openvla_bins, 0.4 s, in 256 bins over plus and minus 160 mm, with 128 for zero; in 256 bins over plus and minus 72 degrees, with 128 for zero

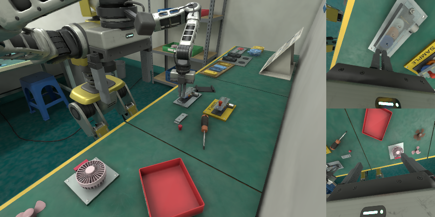R -77 -50 380, 1 83 56, -61 45 -65, 110. L 94 -72 869, 1 83 56, 96 14 -23, 7. Base. Camera 485, -1 -83 -56

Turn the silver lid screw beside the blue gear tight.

128 128 128 128 128 128 255 128 128 127 129 198 176 0 128 128 128
